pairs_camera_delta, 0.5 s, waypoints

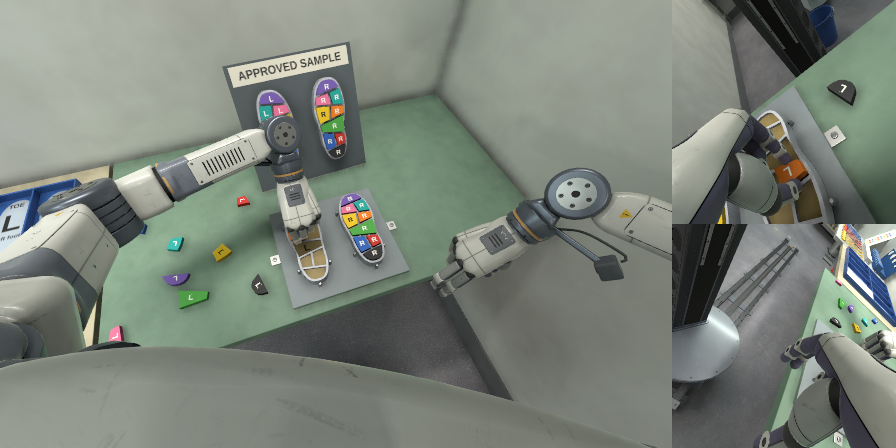R 239 104 549, -1 54 84, -94 28 -19, 86, tips 15 -4 124, 24 98 126, 6 98 126, -10 40 66, -22 39 60. L -90 23 672, -1 54 84, -32 -80 51, 9, tips 15 -29 124, 16 -61 126, 7 -45 63, -10 -43 56, -22 -42 51. Base. Head 10 57. Camera 625, 0 -54 -84

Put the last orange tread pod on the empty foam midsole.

R: grip=+1 thumb thumb_x=+0 thumb_y=+0 thumb_z=+0 index index_x=+0 index_y=+0 index_z=+0 middle middle_x=+0 middle_y=+1 middle_z=+0 ring ring_x=+0 ring_y=+0 ring_z=+0 little little_x=+0 little_y=+0 little_z=+0 | L: position x=+0 y=+1 z=+2 grip=+7 thumb thumb_x=+0 thumb_y=+5 thumb_z=+0 index index_x=+0 index_y=-6 index_z=+0 middle middle_x=+0 middle_y=+0 middle_z=+0 ring ring_x=+0 ring_y=+0 ring_z=+0 little little_x=+0 little_y=+0 little_z=+0 | base forward=+0 left=+0 turn_left=+0.0
